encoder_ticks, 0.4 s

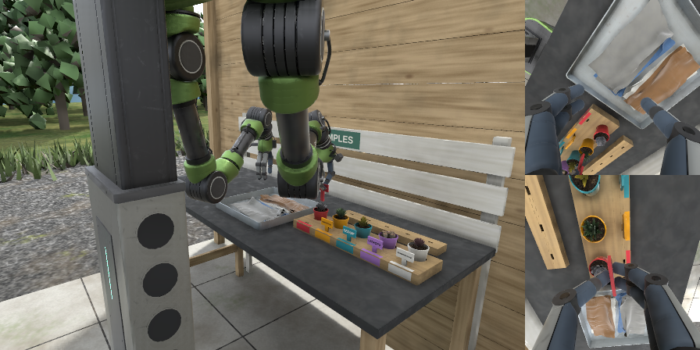R joints -41 33 80 -24 -82 -143, 578 153 979, -2 1 -100, -100 0 2, 0, tips 0 -10 145, 12 7 146, -12 8 146. L joints 19 8 121 -10 -90 -168, 502 387 992, 0 0 -100, 82 57 0, 79, tips 0 49 145, 12 -47 147, -12 -48 147. Torso joints 654. Base. Camera -288 -658 1320, 58 78 -25, 80 -60 -1
1584,2429,2957,1773,1110,426,0,0,-10,145,12,7,146,-12,8,146,2266,2141,3422,1938,1027,138,79,0,49,145,12,-47,147,-12,-48,147,654,0,0,2048

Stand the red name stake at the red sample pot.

1536,2423,2914,1751,1126,486,0,0,2,140,12,-5,141,-12,-3,142,2266,2141,3422,1938,1027,138,79,0,49,145,12,-48,147,-12,-48,147,654,0,0,2048
